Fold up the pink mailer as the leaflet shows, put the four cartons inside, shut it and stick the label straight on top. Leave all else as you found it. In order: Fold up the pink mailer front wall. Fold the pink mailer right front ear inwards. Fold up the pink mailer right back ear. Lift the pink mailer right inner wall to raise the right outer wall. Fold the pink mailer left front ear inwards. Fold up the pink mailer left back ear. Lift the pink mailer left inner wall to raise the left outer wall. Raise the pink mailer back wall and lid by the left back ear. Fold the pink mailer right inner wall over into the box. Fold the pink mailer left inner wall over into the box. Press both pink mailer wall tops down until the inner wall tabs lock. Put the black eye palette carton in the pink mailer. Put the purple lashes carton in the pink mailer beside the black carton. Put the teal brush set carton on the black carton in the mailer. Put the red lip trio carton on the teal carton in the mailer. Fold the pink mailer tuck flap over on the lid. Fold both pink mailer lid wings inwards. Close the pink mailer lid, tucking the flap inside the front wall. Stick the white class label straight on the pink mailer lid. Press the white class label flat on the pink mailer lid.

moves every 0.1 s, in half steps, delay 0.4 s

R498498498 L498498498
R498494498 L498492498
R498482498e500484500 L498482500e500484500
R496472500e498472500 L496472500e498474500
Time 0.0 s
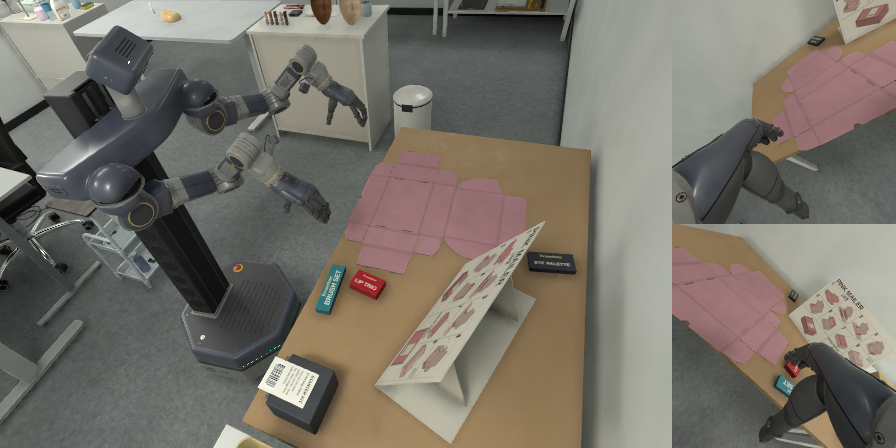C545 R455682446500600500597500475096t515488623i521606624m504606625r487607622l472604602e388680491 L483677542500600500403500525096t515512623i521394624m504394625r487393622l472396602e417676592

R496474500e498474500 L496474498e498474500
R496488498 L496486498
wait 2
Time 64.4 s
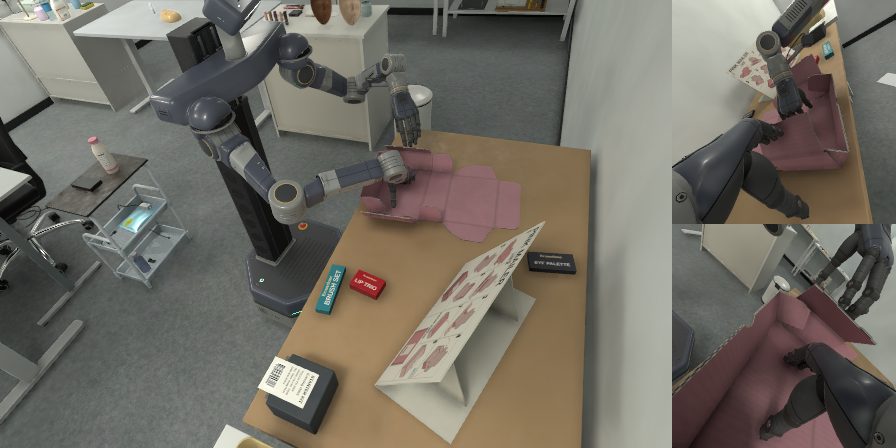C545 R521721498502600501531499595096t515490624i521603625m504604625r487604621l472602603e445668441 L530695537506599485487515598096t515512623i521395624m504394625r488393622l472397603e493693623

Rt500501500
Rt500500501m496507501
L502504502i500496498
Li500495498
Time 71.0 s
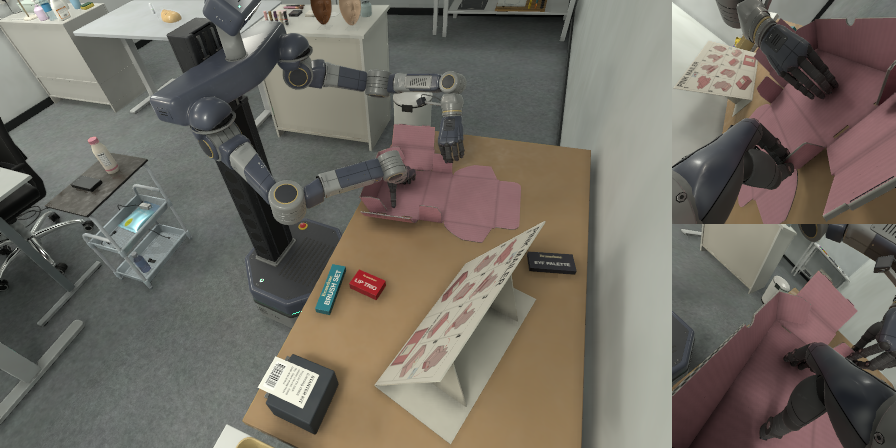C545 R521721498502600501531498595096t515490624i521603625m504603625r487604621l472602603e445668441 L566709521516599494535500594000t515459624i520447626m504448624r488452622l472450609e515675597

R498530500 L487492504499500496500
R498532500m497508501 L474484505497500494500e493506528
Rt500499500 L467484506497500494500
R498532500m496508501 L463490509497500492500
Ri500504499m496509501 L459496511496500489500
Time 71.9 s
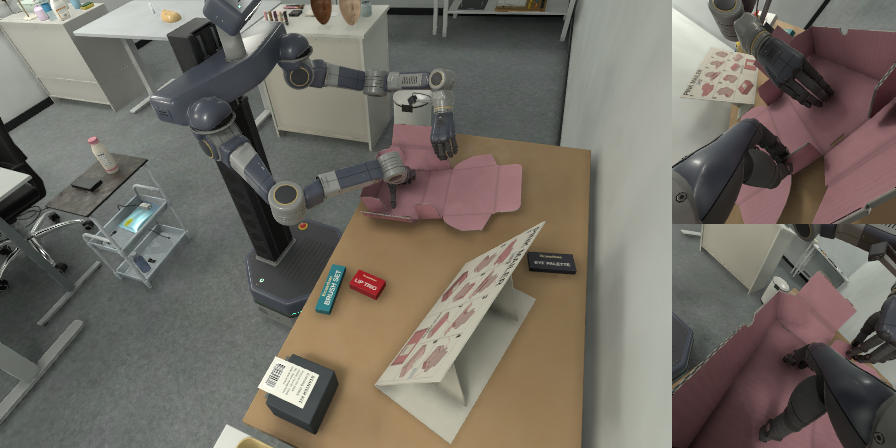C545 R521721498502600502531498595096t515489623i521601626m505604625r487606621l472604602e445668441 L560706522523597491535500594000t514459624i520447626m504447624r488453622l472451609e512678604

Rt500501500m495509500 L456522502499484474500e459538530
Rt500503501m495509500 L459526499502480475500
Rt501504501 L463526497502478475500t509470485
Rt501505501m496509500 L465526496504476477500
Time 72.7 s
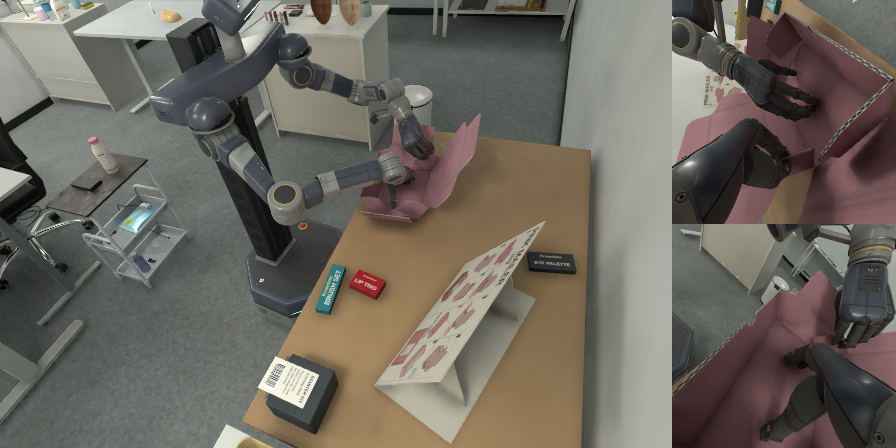C545 R521721497502600502531498595096t515490623i521604625m504605625r487606621l472604602e445669441 L545706524561579496515494599000t512459623i519447626m504446624r488453622l472451609e496694617

L491510498502496500500
Lt507469484i499522490m500508497r499497501
Rm495508501
hold
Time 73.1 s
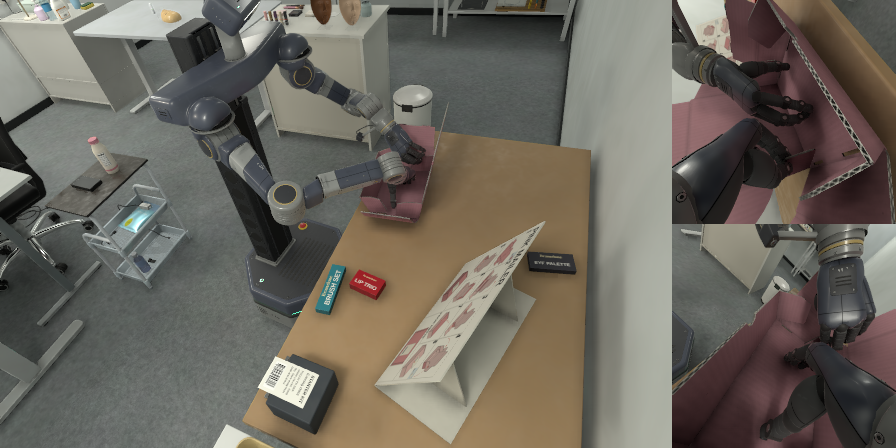C545 R521721497502600501531498595096t515491623i521604625m504606625r487606621l472604602e445668441 L539709523573567510496490599000t514459624i520447626m505447624r488454621l472451609e491702613

L496506501
hold
hold
hold
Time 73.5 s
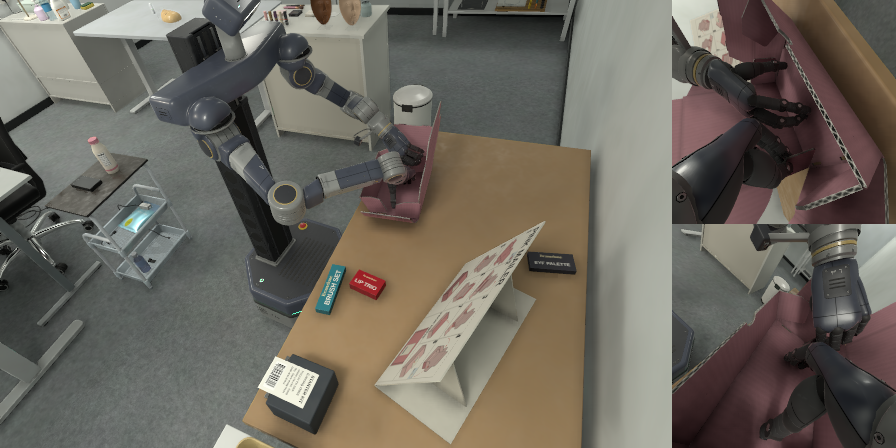C545 R521721497502600501531498595096t515491623i521604625m504606625r487606621l472604602e445668441 L539710523574566512493490599000t515459624i522447626m504447624r487454621l472451609e490703612

Rt500502500m494509500
hold
R496526503t500503501
R492488499489502506500t500502501m494508500
R488442492493502505500m495508500
R485404486496502503500t500498500m500499500e494450481
R477398476498502500500t500496500m502496500e487446476
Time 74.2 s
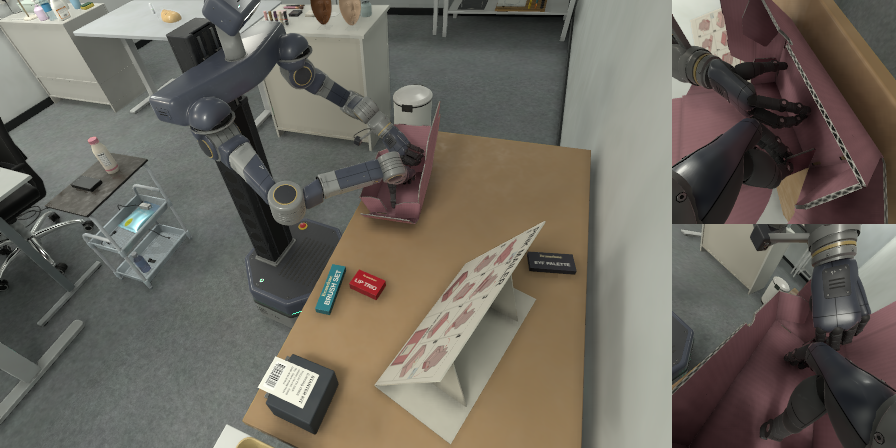C545 R521721497502600502531498595096t515491623i521604625m504605625r487606621l472604602e445668441 L539710523574566512493490599000t515459624i522447626m504447624r487453621l472451609e490703612

R468412459m503495500e474456470
R461430440502500502500m504494500e459470465
R456446425502500502500e451482464
R454458415e445488465
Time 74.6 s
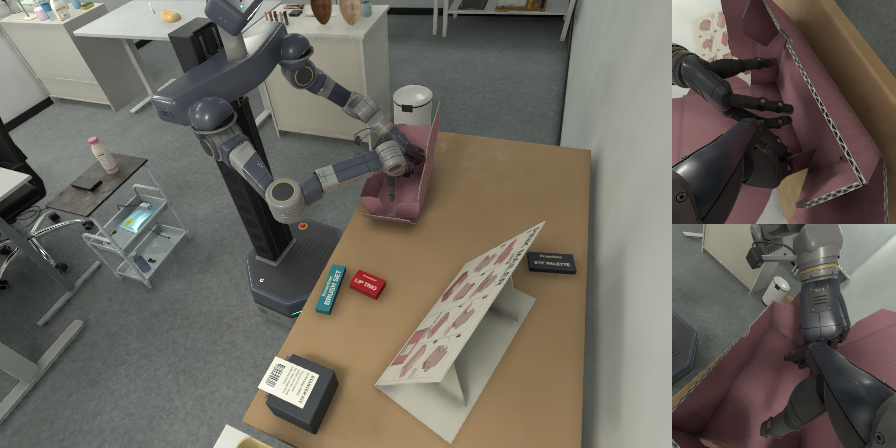C545 R519710495500600499532501595096t515493624i521604625m499613626r487606621l472604602e444663438 L539710523574566511494490599000t515459624i522447626m504447624r487453621l472451609e491703612

R451470409e443490468
R451478407e442496472
R453484409500500500500e447500477
R455488411502504500500e448506481
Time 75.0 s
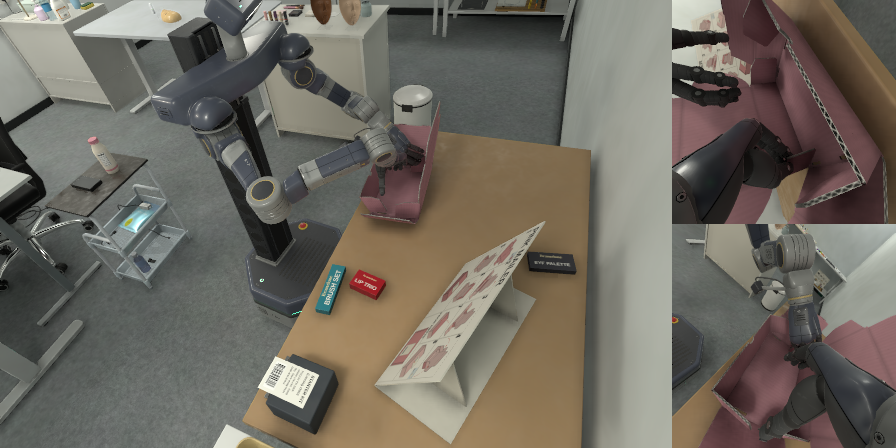C545 R511694483500600500533500595096t515489623i521604625m504605626r487606621l472604602e435655430 L539710523574566511494490599000t515459624i522447626m504447624r487453621l472451609e490703612

R461494418509512496500e440512483
R464500427515518493500
R468504435519524491500
R471510440521526490500
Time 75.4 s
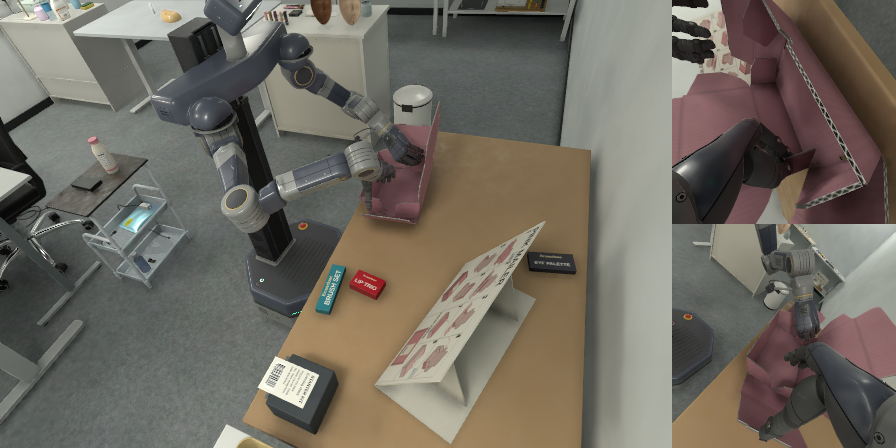C545 R501688463501600500533499594096t515489623i521604625m504605626r487606621l472604602e422654424 L539710523574566511494490599000t515459624i522447626m504448624r487453621l472451609e490703612

R475520443517524491500
R479530449513518494500e460532503
R486542466508510497500e474526505
R493550483e489528508
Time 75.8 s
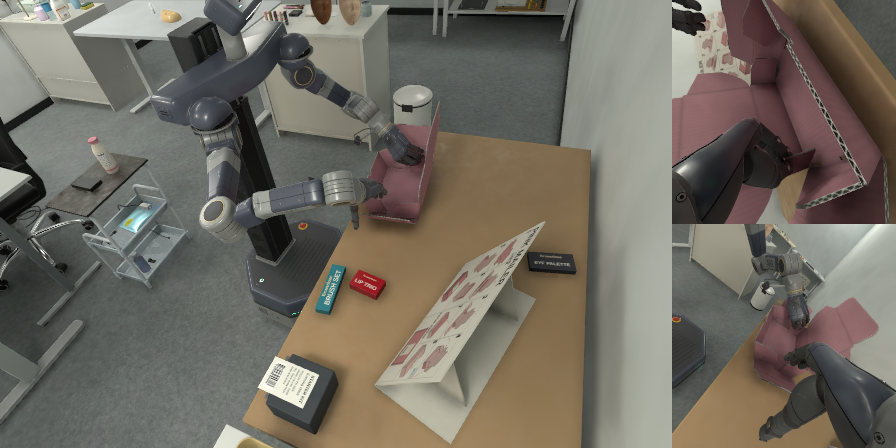C545 R493687446507599511544488589096t515489623i521604625m504605626r487606621l472604602e408660421 L539710523574566512494490599000t515459624i522447626m504448624r487453621l472451609e490703612

R498552500500500500500e498526509
R502546512e499520506 L496506501
R506526523
R508504531500502500500
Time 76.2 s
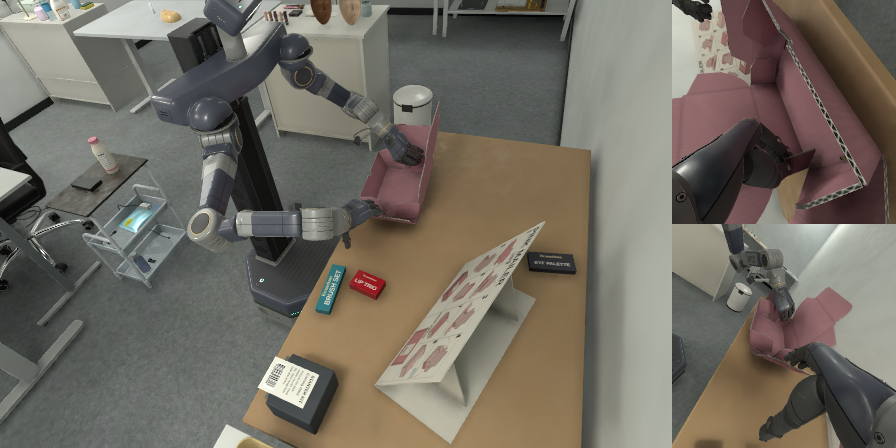C545 R489694435514597520555476580096t515489623i521604625m504605626r487606621l472604602e398667421 L539710523574566512493490599000t515459624i522447626m504448624r487453621l472451609e490703612

R509490537502506500500
R505482540504510501500 Li497523489r500499501
R502476546508516501500
R501474551512522498500
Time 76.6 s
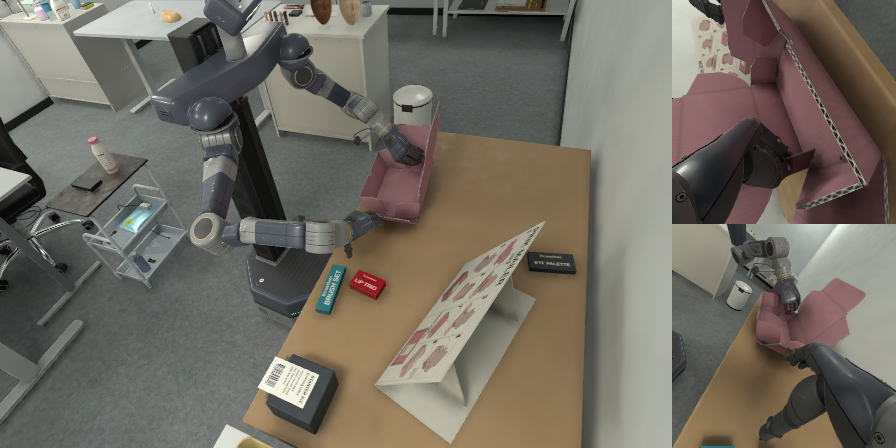C545 R489703437514597520555476580096t515489623i521604625m504605626r487606621l472604602e398672423 L539710523574566512493490599000t515459624i522447626m504448624r487453621l472451609e490703612

R499478553514526497500e469512506
R500486557516528497500
R500492557516530497500
R500496555515530495500
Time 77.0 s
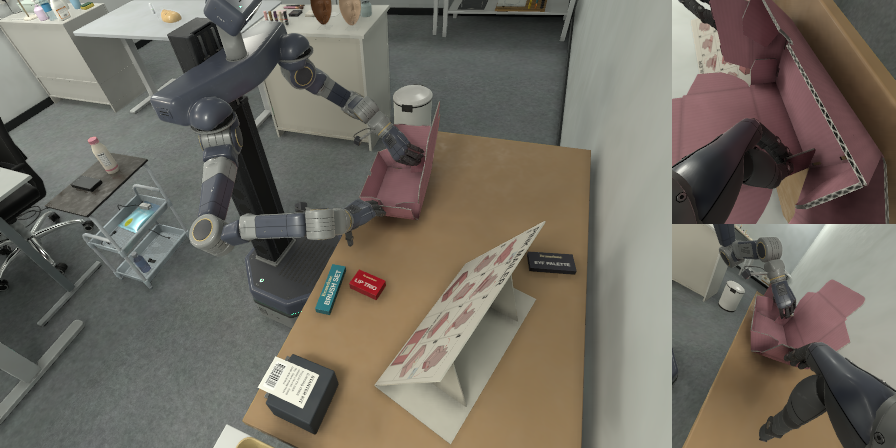C545 R491700446515596522562473574096t515489623i521604625m504604626r487606621l472604602e396674423 L539710523574566512494490599000t515459624i521447626m504447624r487453621l472451609e490703612

R500498555515530493500
R500498557515530493500e466522516
R503500558515530491500e470518516 L496508501
R505504558514530489500 L496510501
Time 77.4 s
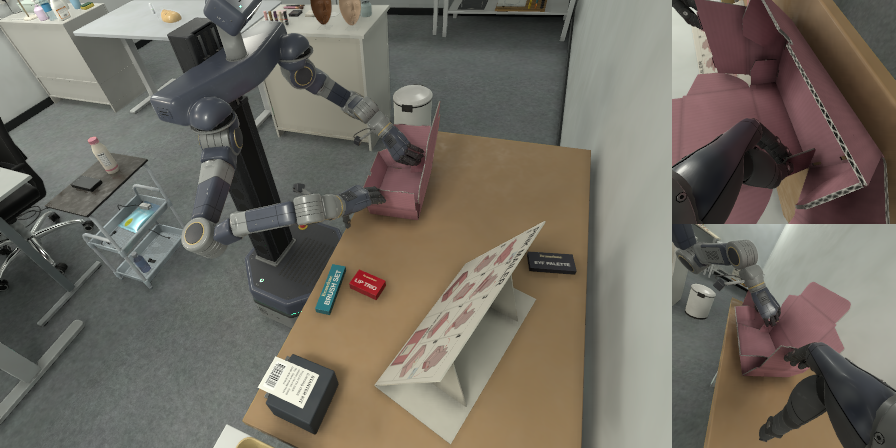C545 R491697458522593529575465556096t515489623i521604625m504604626r487606621l472604602e388678425 L539710523574566512494490599000t515459624i521447626m504447625r487453622l472451609e490703612

R506508554514528487500 L496512503
R509514549514526485500 L496514503501502504500
R512520543511526482500 L498516502
R515526538510526478500 L498516502
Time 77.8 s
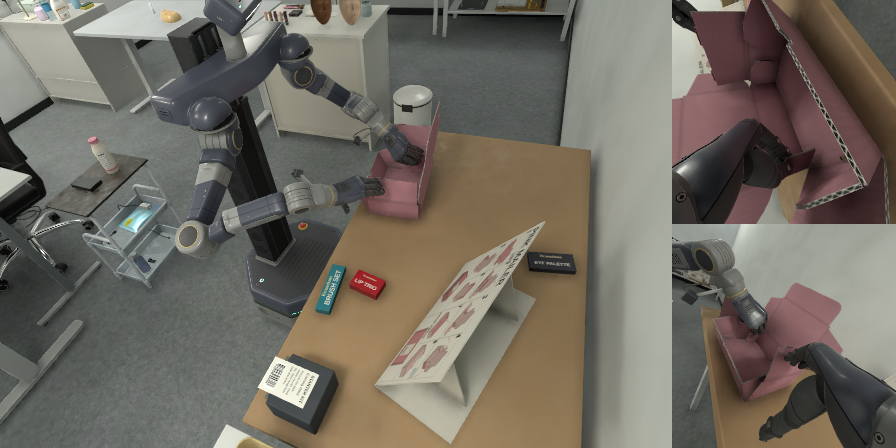C545 R492696470535588532583455533096t515489623i521604625m504604626r487606621l472604602e381683429 L539710523574566512494490599000t515459624i521447626m504447625r487453622l472451609e490703612

R515530536508526478500
R516528532507522480500
R512514520504512489500i501501500
R506506509500504498500 Lt506470485i498523488
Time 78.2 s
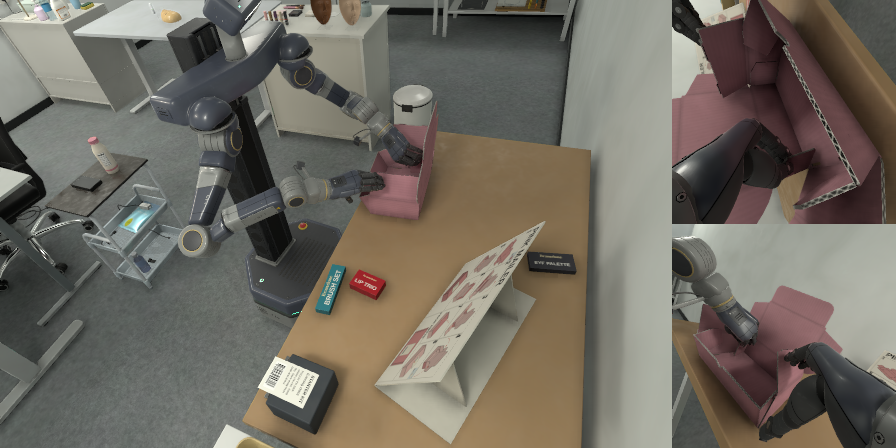C545 R495699481551580532582443510096t515489623i521604625m504604626r487606621l472604602e376695438 L538710523575566510495490599000t515459624i521447626m504448624r487453621l472451609e489703612

Ri502500500
hold
hold
Re501508514
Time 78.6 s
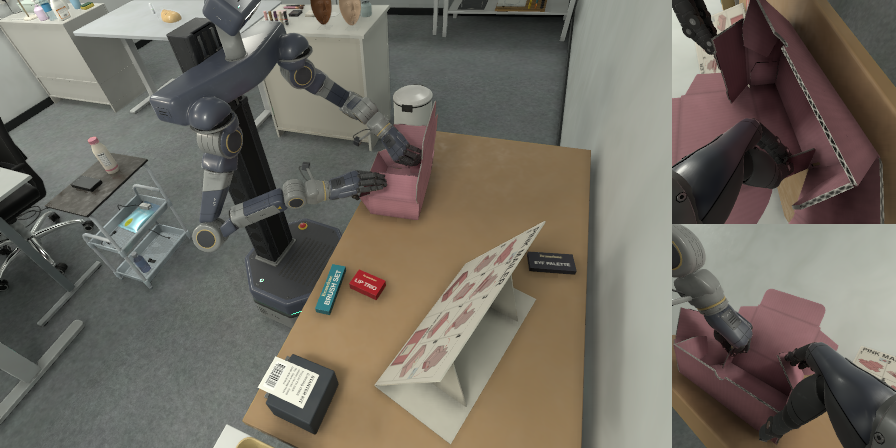C545 R498703487567569528573432493096t515489623i520605624m504604626r487606621l472604602e373711461 L538710523575565510495490599000t515459624i521447626m504448624r487453621l472451609e489703612

R500502502i501498501e503518536
R500502502e505522548
Re507522552
Ri501497501e508518545
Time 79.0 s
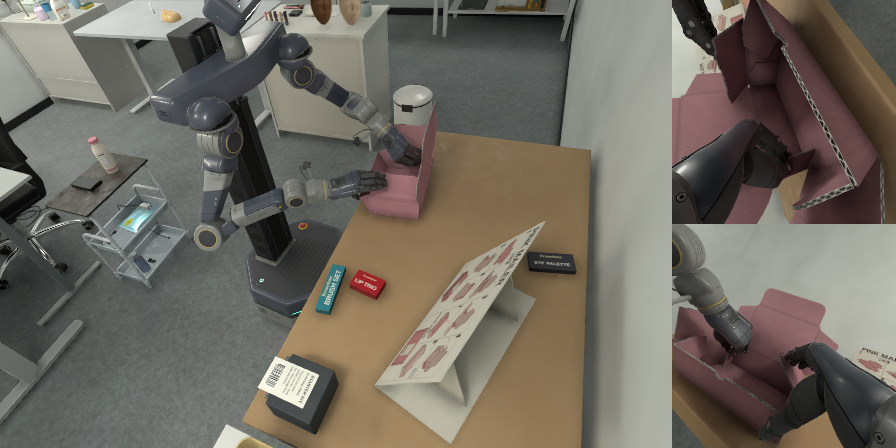C545 R498703487567569527573432493096t515489623i521606624m504604626r487606621l472604602e373712461 L538710523575565510495490599000t515460624i521447626m504448624r487454621l472451609e489703612

hold
hold
Ri500497501
Lm500507496r500497502
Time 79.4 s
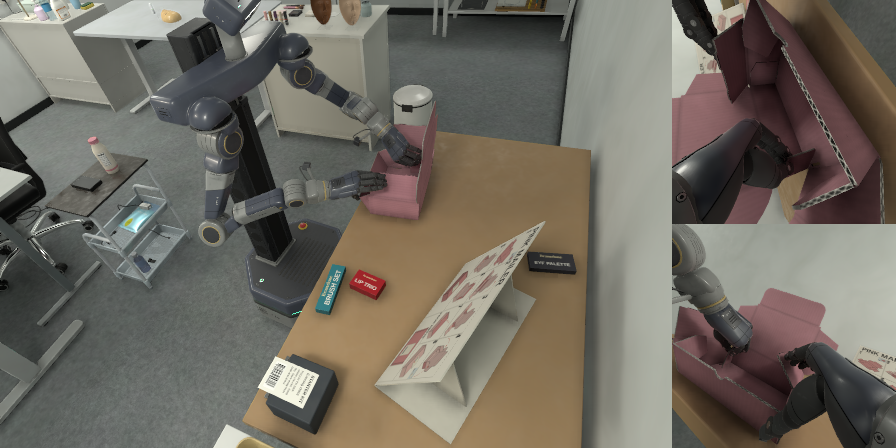C545 R498703487567569527573432493096t515489623i521606624m504604626r487606621l472604602e374716471 L538710523575565510495490599000t515460624i521448626m504448624r487454621l472451609e489703612

hold
R502502502498496500500t500511501i500488502m500494500r500492500l500495503
R508502499496490501500t500515501i500485501m500489499r500487500l500491505
R509502496494486499500t500513500i500486500m500489499r500487500l500491504e515492461
R508500499494486499500t499507500i500488500m500489500r500487500l500491504e512488455
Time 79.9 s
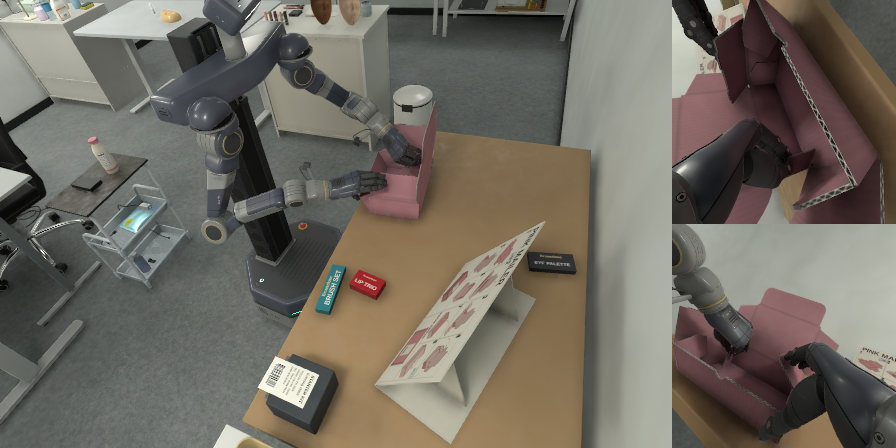C545 R498703487567569527573432494096t515489623i521605624m504604626r487606621l472604602e375717474 L538710523575565510495490599000t515460624i521448626m504448624r487454621l472451609e489703612

R508500499494488499500i500498501m500500501r500497500l500496502e511486457
R506500499496486499500t500516500i500492501m500499500e508482456
R506502499495484497500t501529498i500486502m500496500
R506502501495482497500t501531496i500484500m500493499
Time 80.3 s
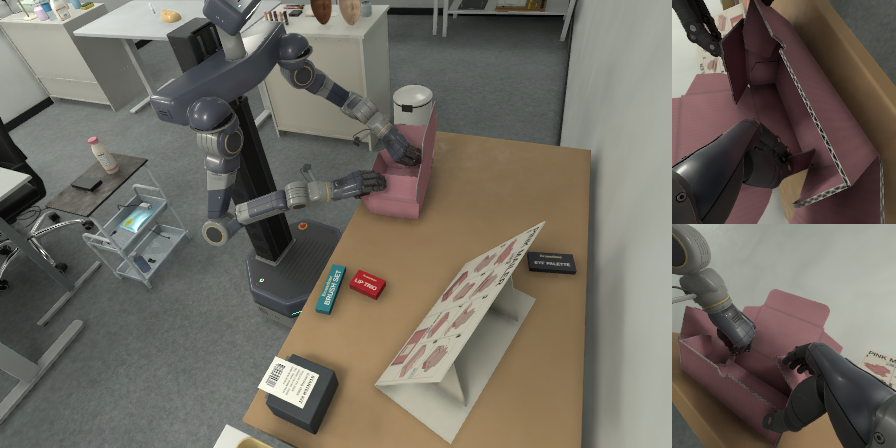C545 R500704487565570529573432500078t516502624i521595625m504594625r487593621l472596607e376716469 L538710523575565510495490599000t516460624i521448626m503448624r488454621l472451609e489703612

R506502501496480499500i500485500m500492500r500499500
R508504499494478499500i500485498m500488499r500491500l500492501 Lt504469484i497523488r499496502
R508504499494474499500t498504499m500489499r500483500l500484500
R506504501496472499500t498497501i500495499m500494500
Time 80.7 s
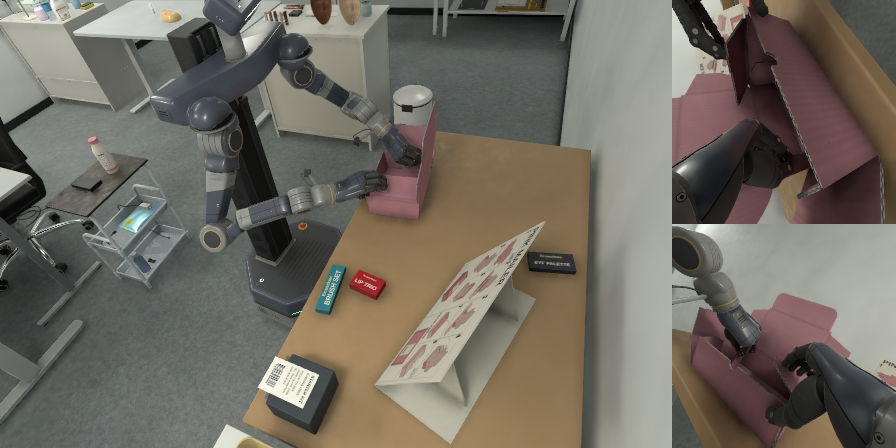C545 R501704486563570534571431510059t516515625i521589626m504590625r487590621l472591609e378713459 L538710523575565510495490599000t516460624i521447626m503448624r488454621l472451609e489703612

R506504501496476499500t498493501i500501499m500500501
Rt498493501i500502500
Rt498493501i500502500
Rt498495501i500502501m500501500
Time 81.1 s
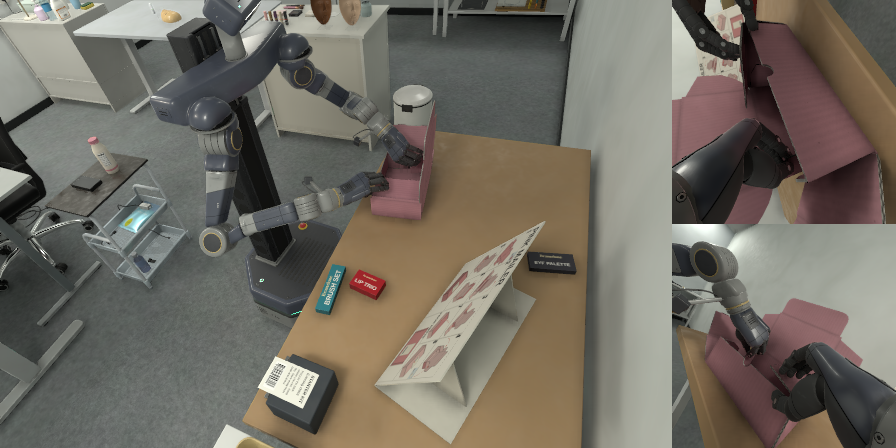C545 R502704486557571542568431525028t518532622i521574625m504577624r487581621l473581611e383708451 L538710523575565511495490599000t516460624i522447626m503448624r487454621l472451609e489703612

Rt499495500
R502504500498498502500t499496500i500502500m500502500r500501500l500501501
R509504496493496507500t499493500i500505500m500504500r500505500l500504501
R513506496486498511500t499489500i500508500m500507500r500511500l500511501e524462453
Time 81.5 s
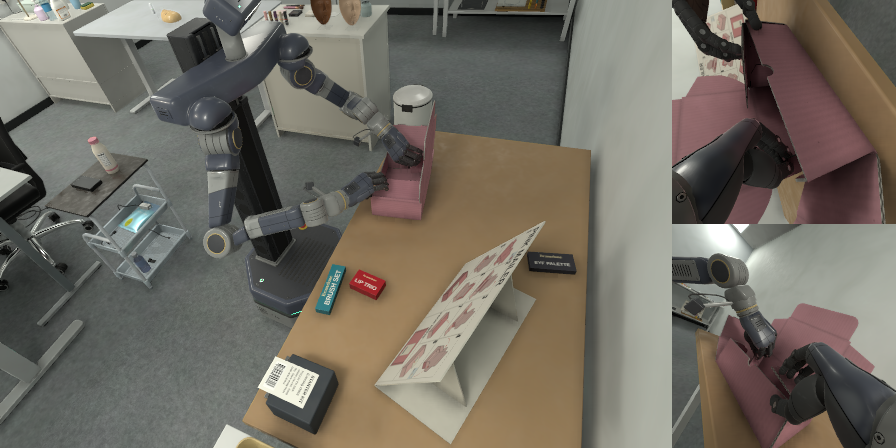C545 R502704486553571546564431533035t516525624i521575625m504577625r487573621l472575609e386707449 L538710523575565511494490599000t515460624i522447626m503448624r487454621l472451609e489703612

R512508500477502516500t499488500i500509500m500507500r500512500l500512500
R509508506471504520500t499490500i500507500m500505500
R508508509471506520500t499493500m500503501
R506508509471506520500t500498500i500501500 Lt504470485i497524488r499495503
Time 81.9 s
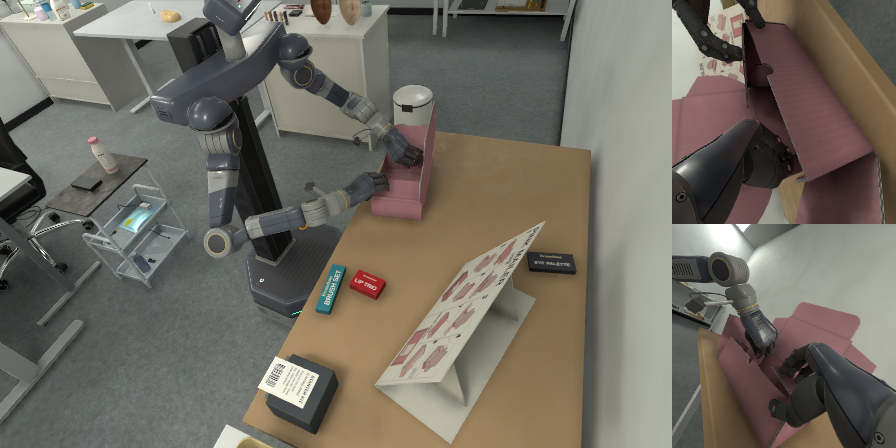C545 R503705486551573545565433536044t516519624i521578625m504580625r487575621l472577610e388706446 L538710523575565511494490599000t515460624i522447626m503448624r487454621l472451609e489703612

R503508508471506520500i500499500
R503510508471504520500t500502500
R505510505471504521500
R503510504471502521500m499498500e560448483
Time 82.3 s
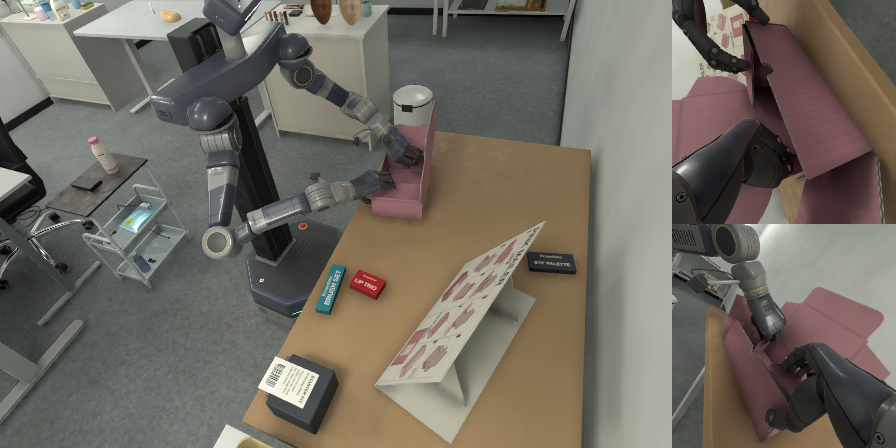C545 R505707485541587529574450545066t515506624i521587625m504587625r487587621l472589609e395693433 L538710523575566511494490599000t515460624i522447626m503448624r487454620l472451609e489703612

R500512500474498523500
R497514496476492523500
R495512495481484518500m500498500
R494510491488476512500t499501501m501498500
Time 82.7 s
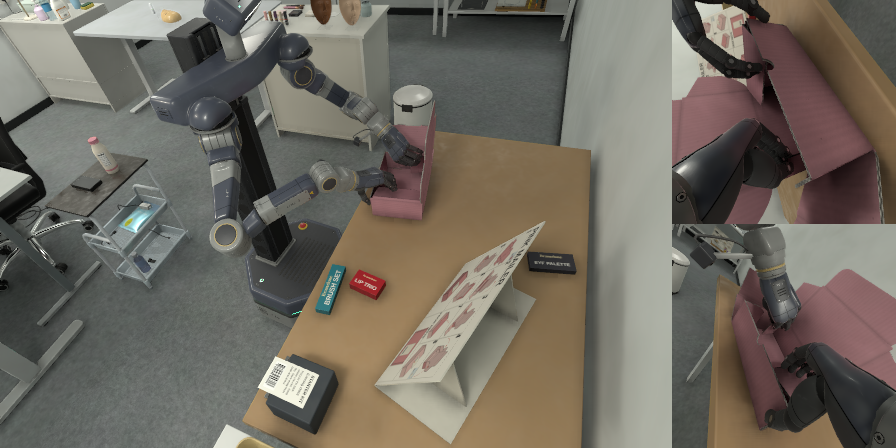C545 R505709486528596507581473551066t516507624i521587625m504589626r487587621l472589609e406682428 L538710523575565511494490599000t515460624i521447626m503448624r487454621l472451609e489703612

R494508489494470509500
R496506489497468505500t499500500
R502506487498466502500m500497500
R507506484498466500500t500499500 Lt503470485i498525487m502508496r499494504
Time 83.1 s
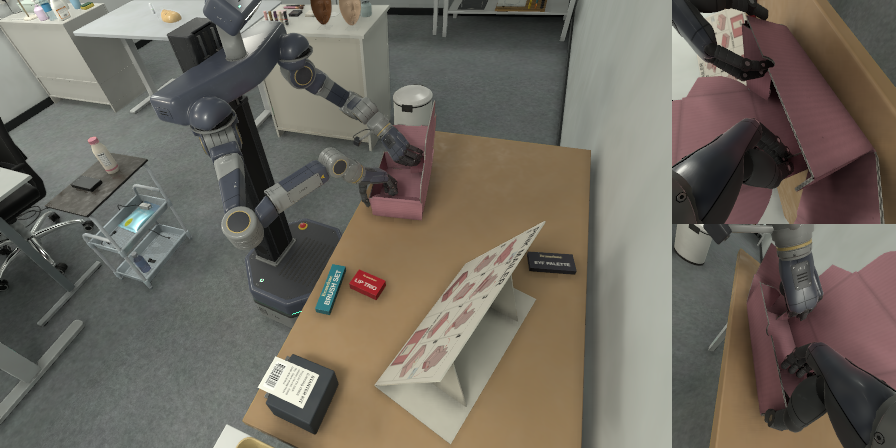C545 R504712485513599490580495559065t516507624i521587625m503588625r487587621l472589609e417672426 L538710523575566511494490599000t515460624i521447626m503448624r487454621l472451609e489703612

R516506485495468497500e513494502
R519506484493476493500e515494503
R523506484492484491500
R524506487494490489500
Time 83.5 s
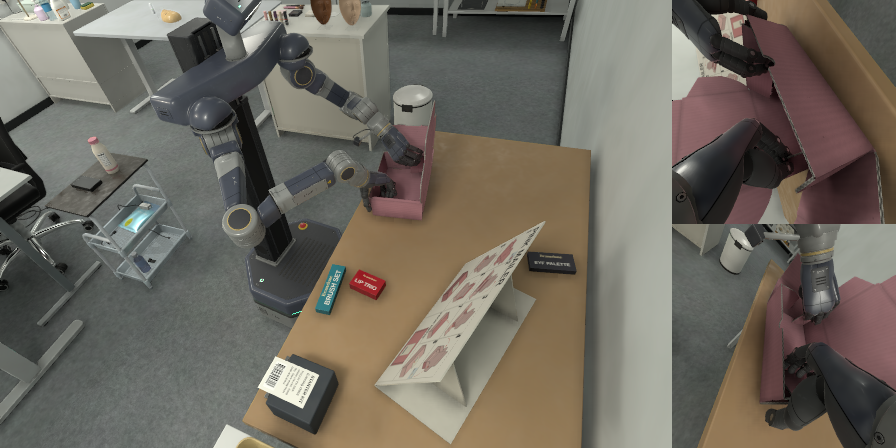C545 R504713482511599490564501577065t515508625i521587625m504588626r487587621l472589609e418671426 L538710523575565511494490599000t515460624i521447626m503448624r487454621l472451609e489703612

R526504489496496487500m500498499
R526504489495500485500
R525504489495502485500
R519502491496502489500
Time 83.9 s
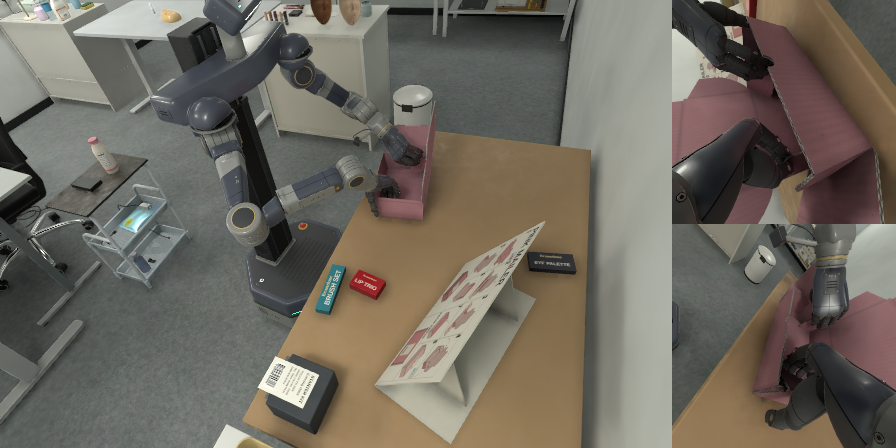C545 R508714478517598488548502588065t515507625i521587625m504586626r487587621l472589609e420671427 L538710523575565511494490599000t515460624i521447626m505448624r487454621l472451609e489703612

R509502494499500494500m500500501
R504500499
hold
hold
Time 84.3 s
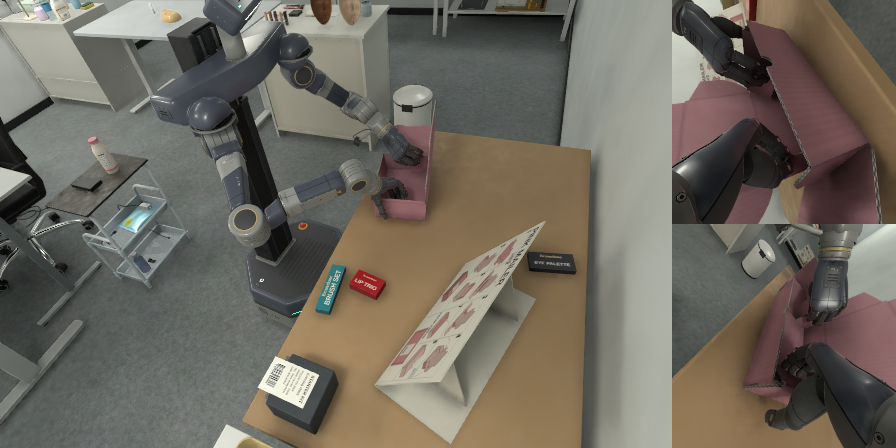C545 R514715476528595485546500589064t515507625i521587625m504585625r487587621l472589609e420673427 L538710523575565511494490599000t515460624i521447626m505448624r487454621l472451609e489703612

R504502497499496496500t500502500r500496500l500498500
R509504494501490492500t500503500r500495500l500497500
R511504492500486490500r500495500l500497500
R509504492500486490500t500503500r500495500l500497499
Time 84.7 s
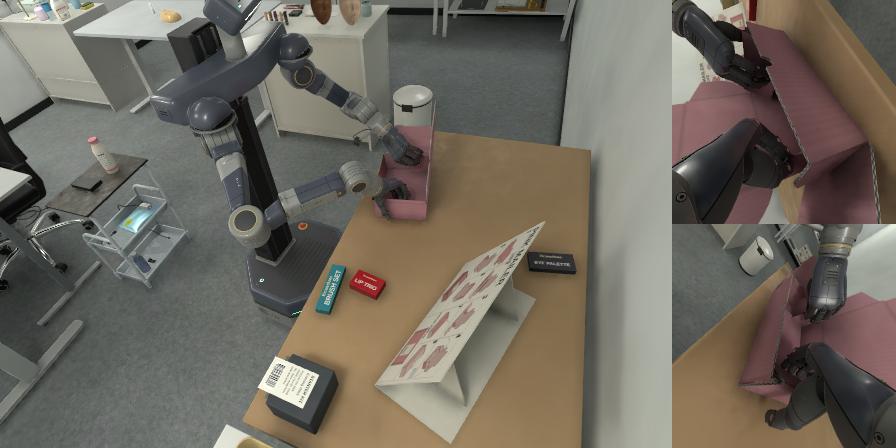C545 R515715475531594485546499589065t515507625i521587625m504586625r487587621l472589609e420674428 L538710523575565511494490599000t515460624i521447626m505448624r487454621l472451609e489703613

R509504494500486490500r500495500l500497500
R511504494500486490500t500503500r500495500l500496500e499510504
R511504494502488489500t500503500r500500501l500495500e501508504
R511504492502488491500r500501500
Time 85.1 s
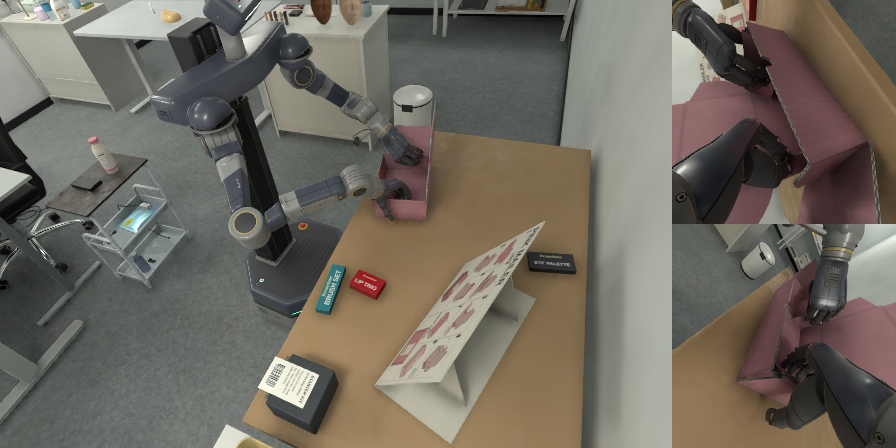C545 R517716474537592488540496592063t515509625i521587625m504586626r487582621l472585610e419676428 L538710523575565511494490599000t515460624i521447626m505448624r487454621l472451609e489703613

R511504492501486492500t500503500l500496500
R511504494500486490500t500504500i500499500l500495500
R511504494500488490500i500499500l500495500
R509504494501488492500t500504500i500499500l500495500
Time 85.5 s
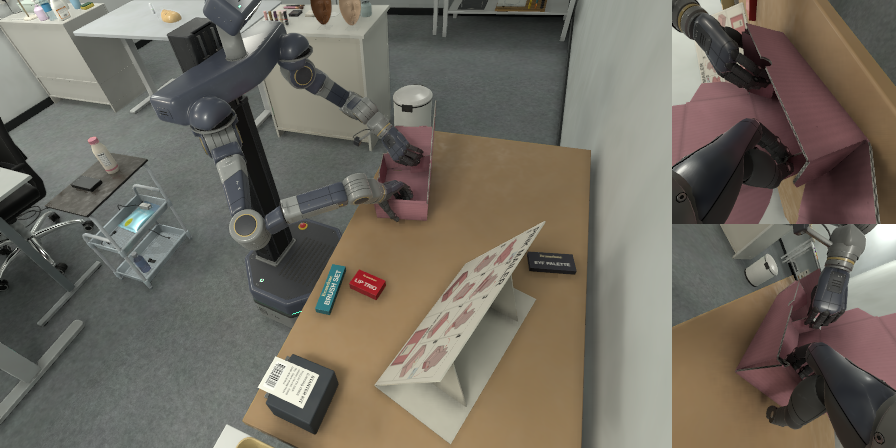C545 R520716473545589493530493595060t515512625i521587625m504585626r488578622l472580609e419679429 L538710523575565511494490599000t515460624i521447626m505448624r487454621l472451609e489703613

R506502497501492494500t500504500i500499500l500495500
Rt500504499l500495500
R500500500t500505499l500495500
Rt500504500l500495500
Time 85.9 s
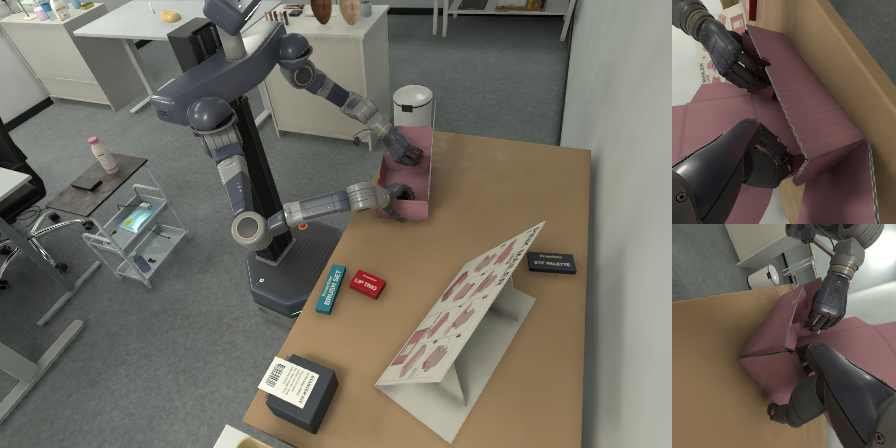C545 R522717472552586499519490598056t515516625i521589625m504585626r487579622l472574609e419682431 L538710523575565511494490599000t515460624i521447626m505448624r487454621l472451609e489703613

Rl500495500
Rt500502500
Rt500504500l501500500
hold
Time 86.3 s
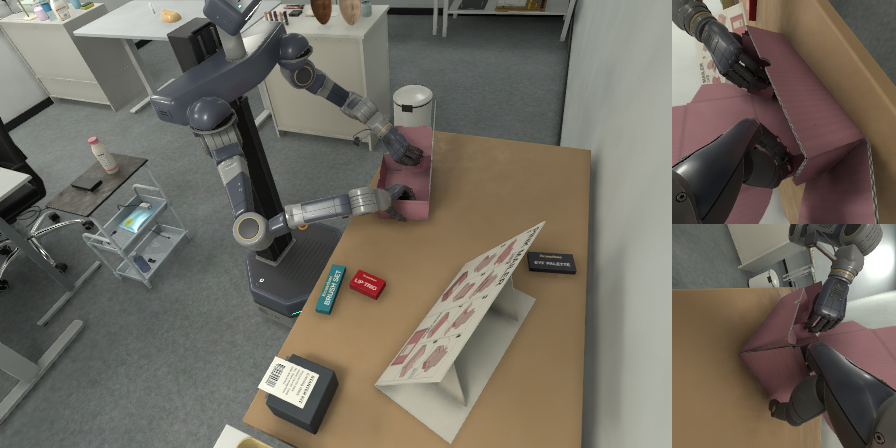C545 R523717471554584501515489598052t515521624i521589625m504585626r487579622l472568609e420683432 L538710523575565511494490599000t515460624i521447626m505448624r488454621l472451609e489703613

Rt500503500
Rt500503500
Rt500503500
Rt500503500
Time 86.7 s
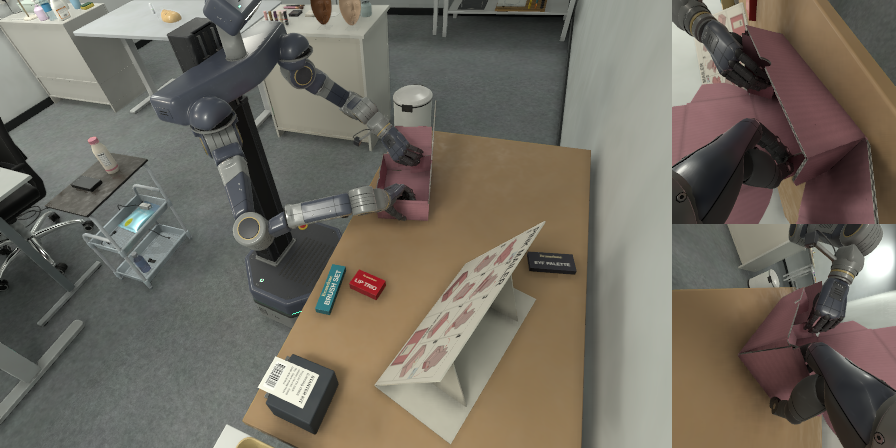C545 R523717471554584501515489598048t515524624i521589625m504585626r487579622l472565610e420683432 L538710523575565511494490599000t515460624i521447626m505448624r487454621l472451609e489703613

Rt499503500
Rt499503500
hold
Rt500503500 Li498526486m499507496r499492504
Rt500503500
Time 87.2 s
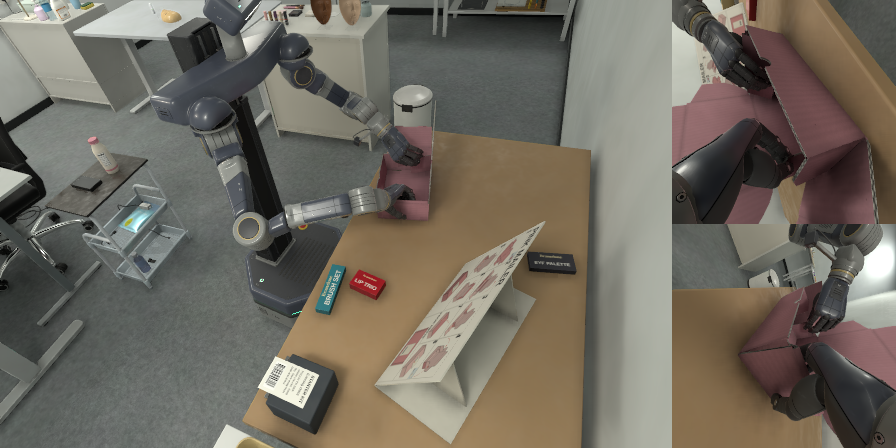C545 R523717471554584501515489598043t516529624i521589625m504585626r487579622l472566610e420683432 L538710523575565511494490599000t515460624i521447626m505448624r487454621l472451609e489703613

R502502500t500499500r500502500l500503500
R504502499498498500500t501509497i500493501m500497500l500517500
R504502499t502521492i500486500m500493499r500501500
R504502497t504531486i499480499m500490498r500497500
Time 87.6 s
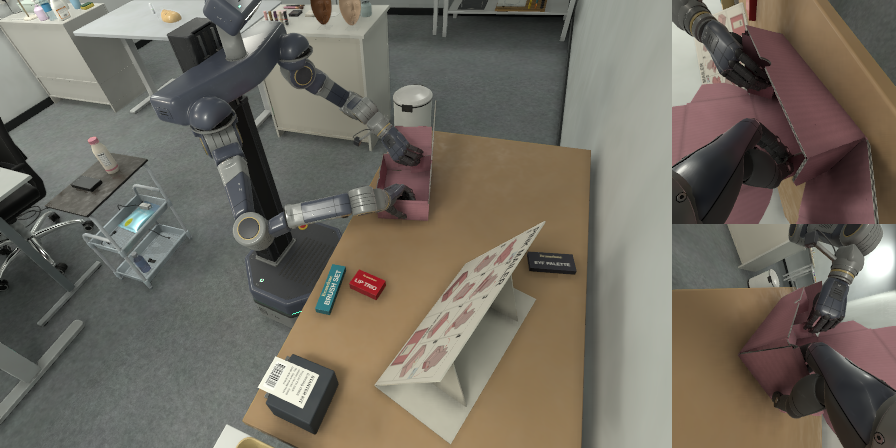C545 R523717471554584501515489598040t515532625i521589625m504585626r487579622l472566610e420683432 L538710523575565511494490599000t515460624i521447626m504448624r488454621l472451609e489703613

R504502499500498500500l500501500
Ri499482498m500492499r500495500l501500500
R505500505500498500500m500492499
Rr500500499l500501500
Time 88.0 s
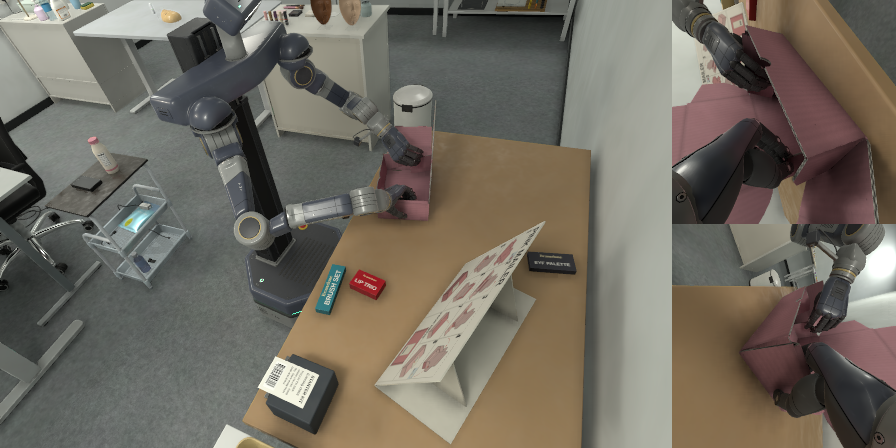C545 R523717470554584500515490598031t515537623i521585626m504582625r487581622l472581610e420683432 L538710523575565511494490599000t515460624i521447626m503448624r488454621l472451609e489703613

R505500505500498500500r500503500
hold
Rt503524489r500499500
Rr500496500
